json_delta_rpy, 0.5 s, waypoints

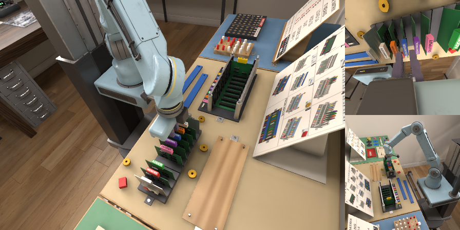R 437 -273 119, 0 4 -100, -1 -100 -4, 14. Base. Camera 629 -546 567, -37 53 -76, 88 46 -11

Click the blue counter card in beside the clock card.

{"arm": {"position": {"x": -0.3, "y": 0.6, "z": -26.0}}}
